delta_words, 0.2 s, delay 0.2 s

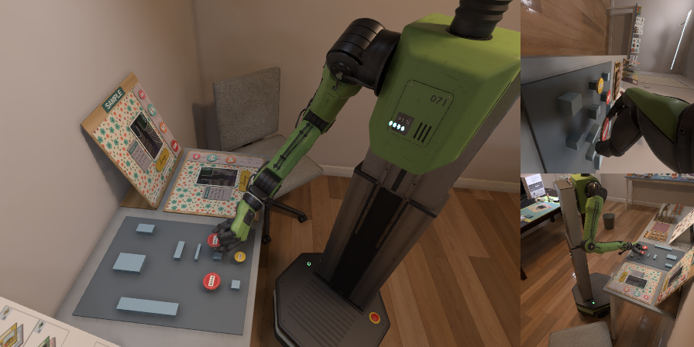R -96 712 455, -84 54 -10, 12 0 -99, 27, tips 15 17 125, 15 76 125, 6 44 67, -10 42 59. Base. Camera 761, 3 69 72, 100 -4 0

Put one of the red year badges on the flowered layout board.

R left 13 up 14 away 66 tipnear 1 ccw 16 tipleft 2 close 15t500506499i500495500m500500500r500500500 B500500500
